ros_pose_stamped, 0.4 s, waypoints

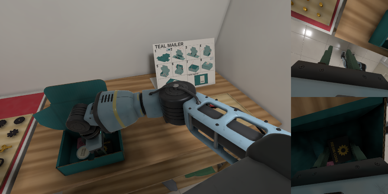R 502 10 818, -3 -16 -99, -99 15 0, 63. L 419 321 934, 15 0 -99, 0 -100 0, 41. Base. Head -24 42. Camera 170 -34 1362, 68 -30 -67, -41 -91 0
right_pose: {position: {x: 0.5016, y: 0.0098, z: 0.8182}, orientation: {x: 0.651, y: -0.755, z: 0.051, w: 0.062}}
right_gripper: {position: 0.0629}
left_pose: {position: {x: 0.4190, y: 0.3215, z: 0.9342}, orientation: {x: -0.997, y: -0.002, z: -0.075, w: 0.001}}
left_gripper: {position: 0.0409}
base: {forward: 0.0000, left: 0.0000, turn_left: 0.000}
head: {pan: -0.420, tilt: 0.732}

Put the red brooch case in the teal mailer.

right_pose: {position: {x: 0.5050, y: 0.0043, z: 0.9023}, orientation: {x: 0.657, y: -0.750, z: 0.051, w: 0.060}}
left_pose: {position: {x: 0.4191, y: 0.3215, z: 0.9345}, orientation: {x: -0.997, y: -0.002, z: -0.075, w: 0.001}}
head: {pan: -0.419, tilt: 0.732}
